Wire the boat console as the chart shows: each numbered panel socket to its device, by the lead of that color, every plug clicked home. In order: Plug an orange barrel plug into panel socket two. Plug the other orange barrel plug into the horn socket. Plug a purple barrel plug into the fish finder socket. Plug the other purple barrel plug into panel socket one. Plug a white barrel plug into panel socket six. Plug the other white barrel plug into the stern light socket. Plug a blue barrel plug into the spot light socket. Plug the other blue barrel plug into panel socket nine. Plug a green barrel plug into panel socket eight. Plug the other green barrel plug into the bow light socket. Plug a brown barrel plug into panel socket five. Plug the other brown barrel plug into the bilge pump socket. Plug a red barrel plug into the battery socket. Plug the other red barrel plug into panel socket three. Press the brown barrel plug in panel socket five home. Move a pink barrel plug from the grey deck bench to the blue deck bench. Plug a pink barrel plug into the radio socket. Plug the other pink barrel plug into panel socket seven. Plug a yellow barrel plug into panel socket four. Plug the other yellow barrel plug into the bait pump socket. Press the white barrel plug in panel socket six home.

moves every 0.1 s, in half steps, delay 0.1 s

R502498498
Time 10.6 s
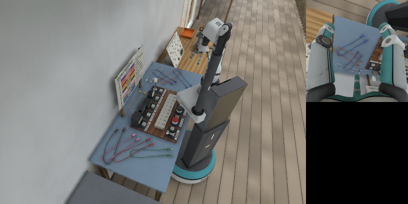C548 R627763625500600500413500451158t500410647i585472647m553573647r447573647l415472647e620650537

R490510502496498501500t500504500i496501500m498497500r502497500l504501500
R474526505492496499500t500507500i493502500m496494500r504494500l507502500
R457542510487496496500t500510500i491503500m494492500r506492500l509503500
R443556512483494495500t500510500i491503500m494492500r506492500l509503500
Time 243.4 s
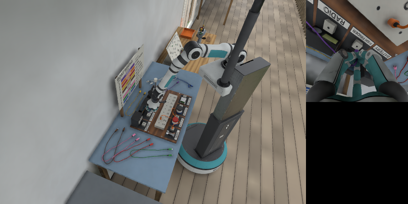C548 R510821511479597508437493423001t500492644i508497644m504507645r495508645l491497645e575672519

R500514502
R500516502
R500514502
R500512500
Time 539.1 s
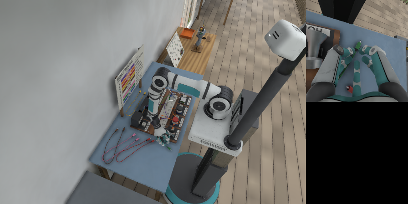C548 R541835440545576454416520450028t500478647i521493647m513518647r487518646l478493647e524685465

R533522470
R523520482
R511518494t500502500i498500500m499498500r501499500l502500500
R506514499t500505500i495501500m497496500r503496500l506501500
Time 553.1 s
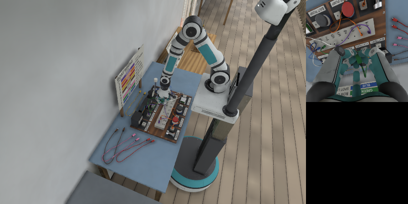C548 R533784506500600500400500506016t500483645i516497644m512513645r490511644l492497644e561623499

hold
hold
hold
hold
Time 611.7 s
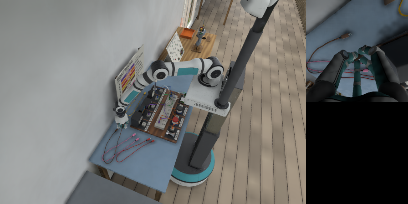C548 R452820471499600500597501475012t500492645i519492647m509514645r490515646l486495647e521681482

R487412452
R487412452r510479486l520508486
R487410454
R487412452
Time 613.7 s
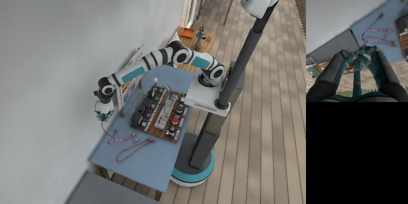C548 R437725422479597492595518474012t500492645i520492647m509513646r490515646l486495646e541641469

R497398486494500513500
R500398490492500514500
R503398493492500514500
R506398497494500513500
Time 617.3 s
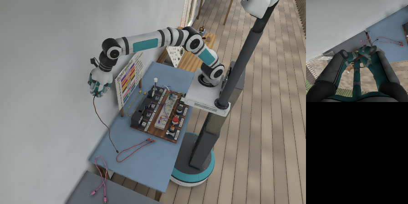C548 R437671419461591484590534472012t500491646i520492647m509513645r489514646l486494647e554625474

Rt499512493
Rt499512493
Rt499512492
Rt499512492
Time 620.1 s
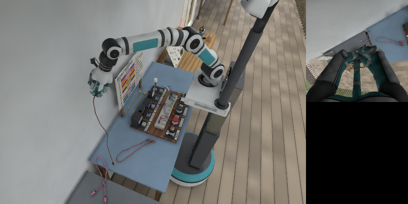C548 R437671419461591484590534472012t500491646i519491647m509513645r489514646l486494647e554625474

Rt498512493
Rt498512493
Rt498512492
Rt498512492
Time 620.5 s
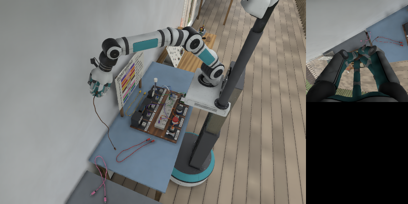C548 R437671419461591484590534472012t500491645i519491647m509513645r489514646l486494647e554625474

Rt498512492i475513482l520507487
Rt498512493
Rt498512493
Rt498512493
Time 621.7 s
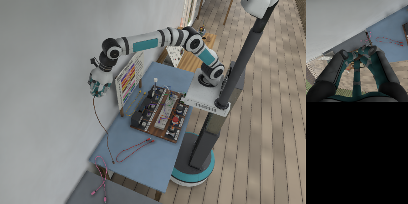C548 R437671419461591484590534472012t500491645i519491647m509513645r490514646l486494647e554625474

Rt498512493
Rt498512493
Rt498512493
Rt498512492
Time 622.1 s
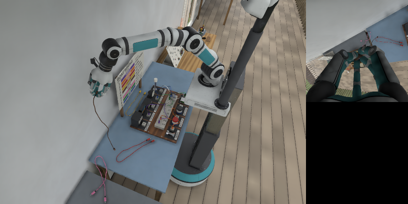C548 R437671419461591484590534472012t500491646i519491647m509513645r490514646l486494647e554625474

Rt498512492i475514482
Rt498512493
Rt498512493
Rt498512493
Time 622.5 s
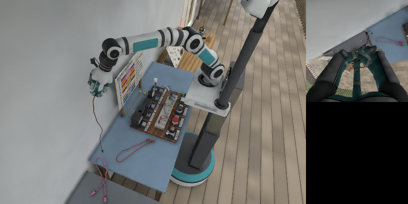C548 R437671419461591484590534472012t500491645i519492647m509513645r490514646l486494647e554625474

Rt498512493
Rt498512493
Rt498512493
Rt497512493
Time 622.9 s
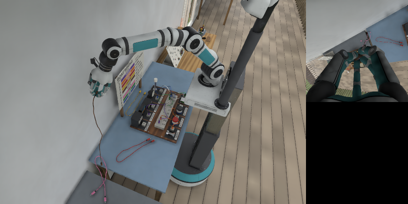C548 R437671419461591484590534472012t500491646i519492647m509513645r490514646l486494647e554625474

Rt497512493
Rt497512492
Rt497512492
Rt497512492
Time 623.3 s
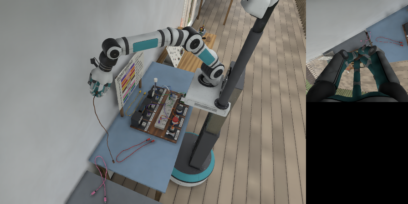C548 R437671419461591484590534472012t500491646i519492647m509513645r490514646l486494647e554625474

Rt497512493
Rt497512493
Rt497512493
Rt497512492
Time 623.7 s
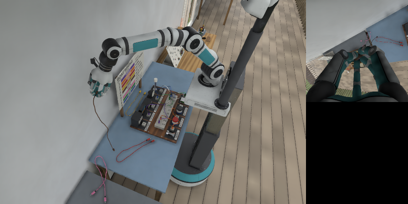C548 R437671419461591484590534472012t500491645i519492647m509513645r490514646l486494647e554625474

Rt497512492
R518496499t497512493
R545496490498502500500t497512493
R569494479496502499500t497512493
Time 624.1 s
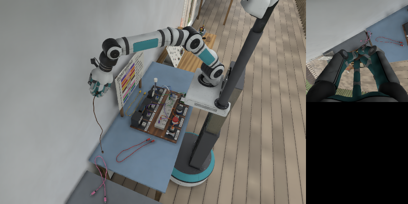C548 R438671419461591484590534472012t500491645i519492647m509513645r490514646l486494647e555624474

R583492475497502494500t497512493
R587492474497502492500t497512493
R586494472497504492500t497512493
R586496472498504490500t497512492
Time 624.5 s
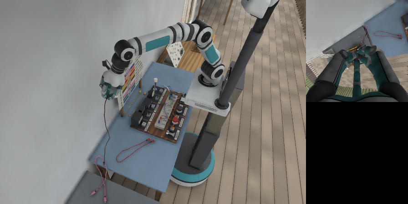C548 R455670414463591483590531469012t500491645i519492647m509513645r490514646l486494647e567616476

R586496472498504488500t497512492
R586498472498504490500t497512492
R588498472497506492500t497512493
R588498472497506492500t497512493
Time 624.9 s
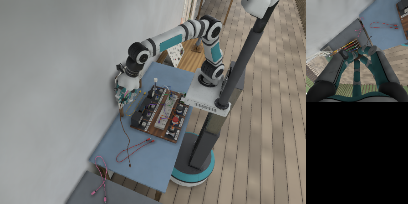C548 R473670407468593482591524466012t500491645i519492647m509513645r490514646l486494647e577611478

R586498472498504490500t497512493
R584500472498504490500t497512493
R584502472497506492500t497512493
R579512475495508493500t497512493
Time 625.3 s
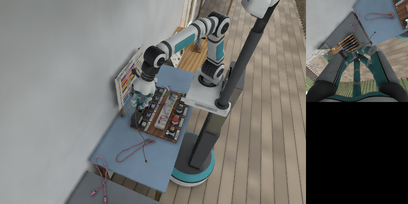C548 R492670400473595482590518461012t500491645i519492647m509513645r490514646l486494647e586607480

R565530480496510491500t497512493r510480486
R546552487502510489500t497512492
R524574496506506489500t497512492
R510584510508502486500t497512493
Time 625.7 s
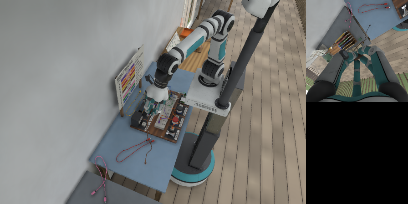C548 R507677396478596482588512455012t500491645i519492647m509513645r490514646l486494647e590606481

R509580529511500484500t497512493
R514572544512500486500t497512493
R518566554512498486500t497512493
R519558562512496486500t497512493
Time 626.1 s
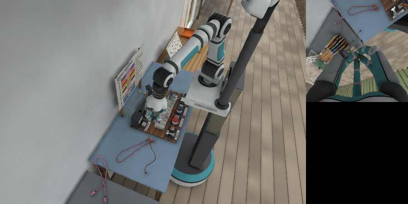C548 R510697402489599491589506455012t500491645i519492647m509513645r490514646l486494647e586608478

R517550568510496488500t497512493
R516542564508496490500t497512492
R512530557507494495500t497512492
R510518541504496497500t497512493
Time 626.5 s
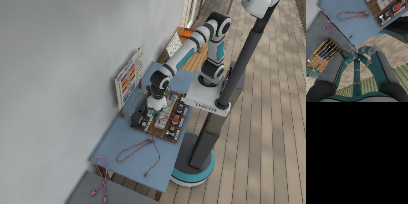C548 R513707415497600498590502457012t500491645i519492647m509513645r490514646l486494647e586607480

R506508521t497512493
Rt497512493
Rt497512493
Rt497512493
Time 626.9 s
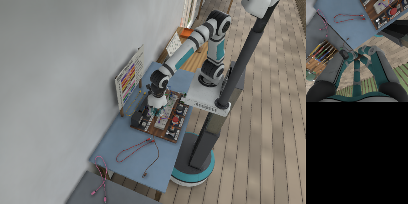C548 R514710420499600499591501459012t500491645i519492647m509513645r490514646l486494647e587607481

Rt497512492
Rt497512492
R500498502t497512493
Rt497512493
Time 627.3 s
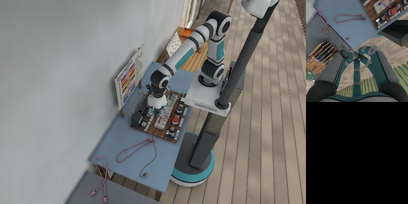C548 R514710420498600499591501459012t500491645i519492647m509513645r490514646l486494647e587607481

R500500502t497512493
Rt497512493
Rt497512493
Rt497512493
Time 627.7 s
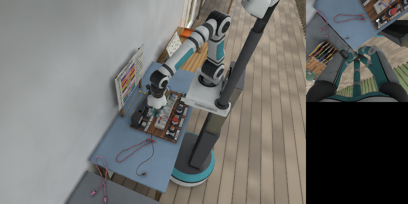C548 R514710420499600499591501459012t500491645i519492647m509513645r490514646l486494647e586607481

Rt497512492
Rt497512492
R502498502t497512493
Rt497512493
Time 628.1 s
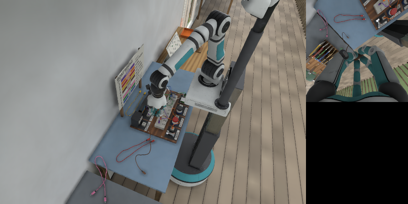C548 R514710420498600499591501459012t500491645i519492647m509513645r490514646l486494647e586607481

Rt497512493
Rt497512493
Rt497512493l520508487
Rt497512493
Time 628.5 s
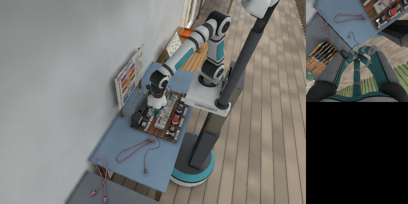C548 R514710420498600499591501459012t500491646i519492647m509513645r490514646l486494647e586607481

Rt496512492
Rt496512493
Rt496512493
Rt496512493
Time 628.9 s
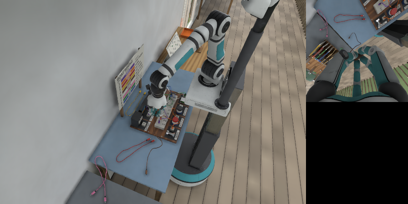C548 R514710420498600499591501459012t500491645i519492647m509513645r490514646l486494647e586607481

Rt496512493
Rt496512493
Rt496512492
Rt496512492
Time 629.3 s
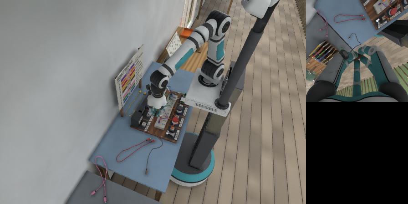C548 R514710420498600499591501459012t500491646i519492647m509513645r490514646l486494647e586607481

Rt496512493l520507487
Rt496512493
Rt496512493
Rt496512493
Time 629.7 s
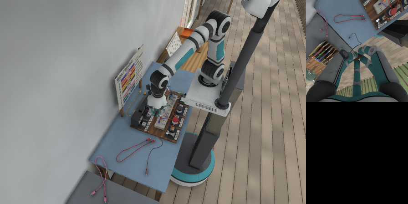C548 R514710420498600499591501459012t500491646i519492647m509513645r490514646l486494647e586607481

Rt496512493
Rt496512492
Rt496512492
R503500504t496512492
R509514517502500498500t496512493
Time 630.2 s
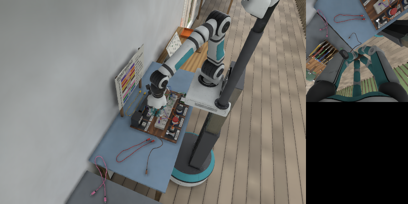C548 R514710420498600499591501459012t500491645i519492647m509513645r490514646l486494647e586607481

R516532534502504498500t496512493
R521550549500510500500t496512493
R527562560500516500500t496512492
R532568561500526500500t496512492
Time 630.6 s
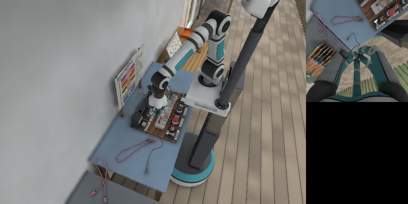C548 R516717426500600500590500456012t500491645i519492647m509513645r490514646l486494647e587606483

R535572559500536500500t496512492
R536570554500542500500t496512493
R535564548500546500500t496512493
R533552539500548500500t496512493
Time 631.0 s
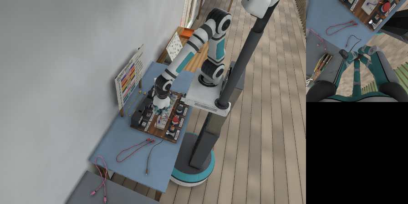C548 R524735440500600500573500431012t500491645i519492647m509513645r490514646l486494647e587606485

R534542528500550500500t496512492
R534534520500550500500t496512492
R533530516500550500500t496512492
R530530511500550500500t496512493
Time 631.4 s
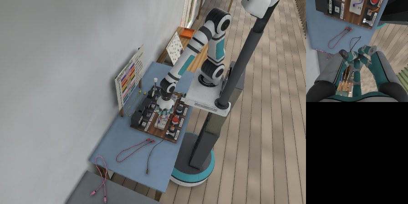C548 R530744445500600500546500411012t500491645i519492647m509513645r490514646l486494647e587606485

R530530507500550500500t496512493
R531532502500550500500t496512493
R533532500500550500500t496512493l520508487
R535532500500550500500t496512493
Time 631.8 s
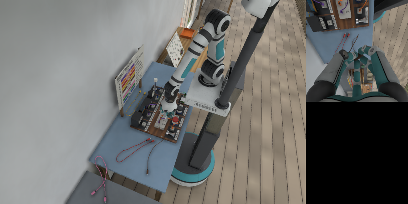C548 R538752446500600500504500400012t500491645i519492647m509513645r490514646l486494647e586607482

R526524499500540500500t496512492
R514510499500520500500t496512492
Rt496512493
Rt496512493
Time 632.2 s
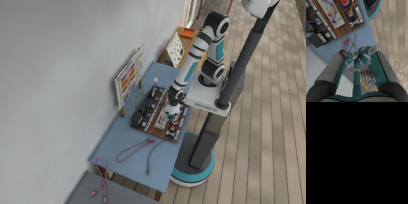C548 R542756446500600501481500402012t500491645i519492647m509513645r490514646l486494647e585607480

Rt496512493
Rt496512493r509479486
Rt496512493
Rt496512492
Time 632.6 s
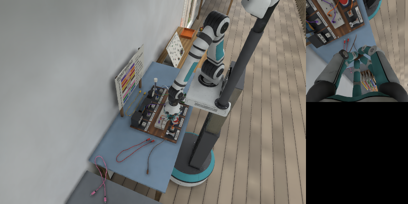C548 R542756446500600500481500402012t500491645i519492647m509513645r490514646l486494647e585607480

R500516498t496512492
R499540494498500500500t496512492
R496560487t496512493
R492572481t496512493
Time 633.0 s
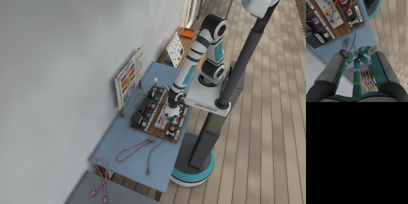C548 R541764444500600500481500402012t500491645i519492647m509513645r490514646l486494647e578611474

R489580476t496512493
R488582470t496512493
R490574459500512500500t496512493
R495564450500528500500t496512492
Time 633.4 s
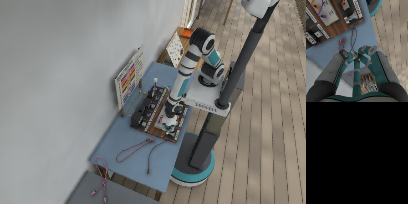C548 R539780438500600500480500402012t500491645i519492647m509513645r490514646l486494647e567620464

R499552447498540500500t496512492
R501540451498546500500t496512492
R504530457498548502500t496512493
R505528458498548502500t496512493
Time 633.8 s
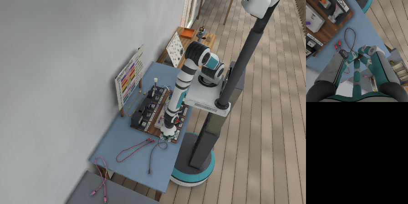C548 R538791426500600500451500413012t500491645i519492647m509513645r490514646l486494647e562631452

R504528457498550500500t496512493
R502530457500550498500t496512493
R500532455500550500500t496512493
R500538455500548500500t496512493
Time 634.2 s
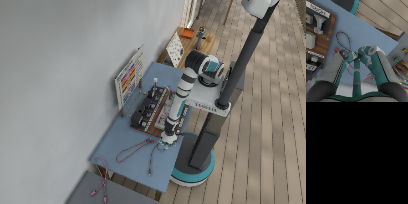C548 R539798416500600500422500438012t500491645i519492647m509513645r490514646l486494647e561639445

R502540455498548500500t496512492
R500540457498550500500t496512492
R501540459498550500500t496512492
R501540459498548500500t496512493
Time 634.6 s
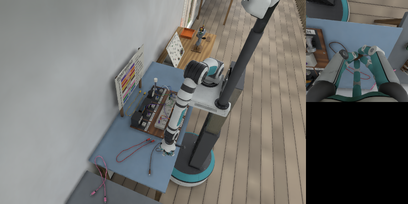C548 R539807406500600500404500471012t500491645i519492647m509513645r490514646l486494647e561648437

R498544458500548500500t496512493
R496550454500548500500t496512493
R492556447498542500500t496512493l520507487
R487560441498536500500t496512493
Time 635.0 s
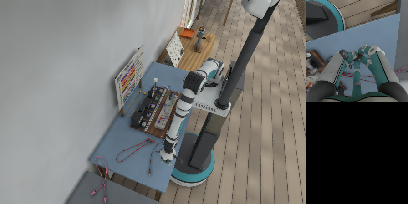C548 R538820394500600500401500511012t500491645i519492647m509513645r490514646l486494647e561664429

R483562438498528500500t496512492
R481562438498520500500t496512492
R482556444498512500500t496512492
R485550452498506502500t496512493
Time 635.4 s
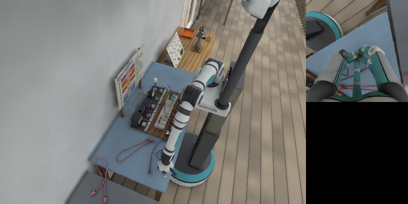C548 R534833382501600500404501526012t500491645i519492647m509513645r490514646l486494647e561678425

R489542461498504502500t496512493
R493536473t496512493
R496522487t496512493
R499508496t496512493
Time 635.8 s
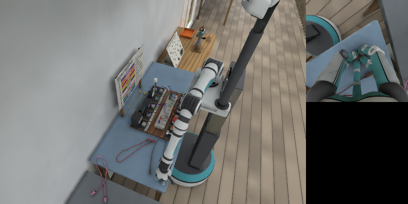C548 R532842374500600500404500529012t500491645i519492647m509513645r489514646l486494647e562695423

Rt496512492
Rt496512492
R500500502t496512493
Rt496512493
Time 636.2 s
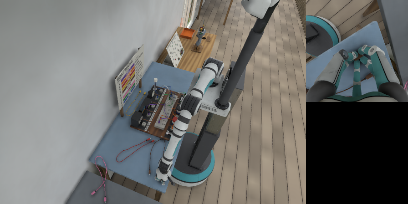C548 R532842374500600500404500529012t500491645i519492647m509513645r489514646l486494647e562695423

Rt496512493
Rt497510494i478511485m499486494r509483489l517507489
Rt499504498i490505495m500494498r504492496l508503496
Rt500499500i500500501m501500500r499500500l500499500
Ri501500500m501500500
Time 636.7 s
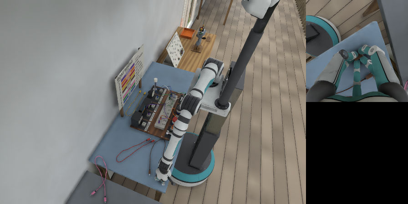C548 R532842373500600499404500529013t500491646i520491647m509514646r489515646l486494647e562695423

Rm501500500r500500499l500500499
Rt500500499i501500499m502500500r500500499l500500499
Rt500498500i502500500m503502500r499501500l498500500
Rt500492500i506499500m505505500r496505500l494499500
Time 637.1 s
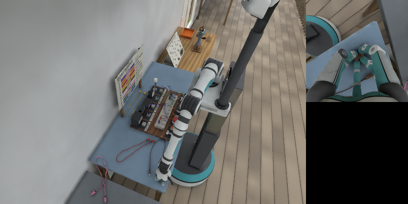C548 R532842373500600499404500529016t500489645i521491647m510515646r488516646l484493647e562695423

Rt500484500i510499499m508509500r493509500l490498499
Rt500486500i512499499r494509500l487498499
Rt500492501m504505501r496505501l492499500
Ri502500501m501501501r499502501l498500501
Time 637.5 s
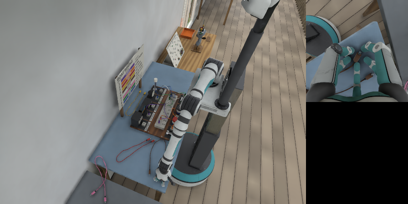C548 R532842373500600499404500529041t500473646i532490646m517524646r482525646l473491646e562695423

Ri497501501m499499501r500500501
Ri495501500m498498500
Ri495501500
Rl501500500
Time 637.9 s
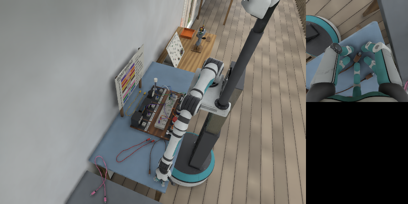C548 R532842374500600500404500529041t500473647i529491647m516522647r482525647l474491647e562695423

Ri497501500
R500498502
R500496502
R500494502
R500490502
